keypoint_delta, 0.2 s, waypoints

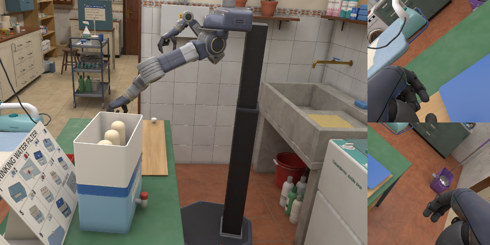R -79 340 2029, 0 100 0, -98 0 -18, 53, tips 15 13 124, 24 81 126, 7 81 125, -10 40 66, -21 39 59. L -308 624 1568, -5 100 -1, 99 5 9, 9, tips 18 -30 106, 18 -64 108, 6 -43 74, -10 -40 66, -21 -39 60. Base. Camera 740, 2 37 93, 100 -6 0

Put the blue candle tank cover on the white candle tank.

R500500500495500499504500501t500500500i501500500m500500500r500500500l500500500 L492528546503500500493499504t500500500i500499499m500500499r500500499l500500500 B500500500
